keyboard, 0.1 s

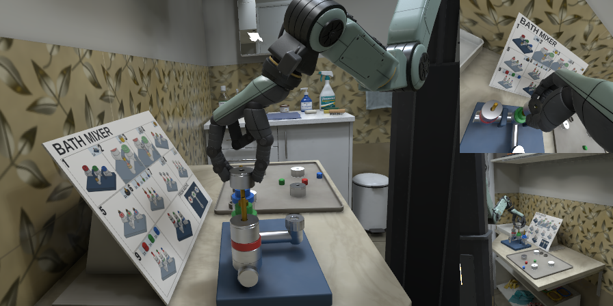R 9 161 537, 0 100 0, -90 0 44, 36, tips 20 28 149, 31 83 150, 8 83 150, -14 52 67. Base. Camera 337, -2 23 97, 100 7 0

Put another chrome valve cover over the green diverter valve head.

> f4 x15 ring 0 0 1
